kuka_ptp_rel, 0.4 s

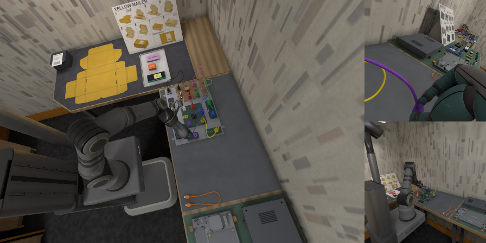R joints -18 23 18 115 113 -67 -15, 472 98 131, 45 -6 -89, 16 -98 14, 3, tips 12 28 104, 14 51 105, 6 37 55. Torso joints 532. Base. Camera 464 -167 903, -3 41 -91, 97 -21 -12

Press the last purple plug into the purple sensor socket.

PTP_REL {A1 -5.00, A2 9.18, A3 -2.36, A4 -2.17, A5 -7.11, A6 -0.46, A7 24.32}
GRIP(0.0)
